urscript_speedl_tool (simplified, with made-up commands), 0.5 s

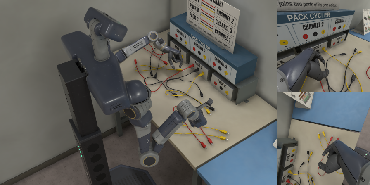R 230 1237 1137, 13 44 89, 44 78 -44, 13, tips 16 27 124, 15 67 125, 7 43 74, -10 40 66, -22 39 59. L 151 1306 1595, 16 80 -58, -97 1 -26, 14, tips 15 -27 124, 15 -67 126, 6 -43 74, -10 -40 66, -21 -39 60. Base. Camera 2266, -4 69 72, 100 6 0

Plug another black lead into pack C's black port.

right: speedl(in_tool([0.003, 0.007, -0.005, 0.00, 0.00, 0.00]), a=5)
right: rq_move(220)
right: set_thumb([0.000, 0.000, 0.000])
right: set_index([0.000, 0.000, 0.000])
right: set_middle([0.000, 0.000, 0.000])
right: set_ring([0.000, 0.000, 0.000])
right: set_little([0.000, 0.000, 0.000])
left: speedl(in_tool([0.006, -0.003, 0.003, 0.00, -0.02, 0.00]), a=5)
left: rq_move(218)
left: set_thumb([0.000, 0.000, 0.000])
left: set_index([0.000, 0.000, 0.000])
left: set_middle([0.000, 0.000, 0.000])
left: set_ring([0.000, 0.000, 0.000])
left: set_little([0.000, 0.000, 0.000])
set_base([0.003, -0.104, -0.376])
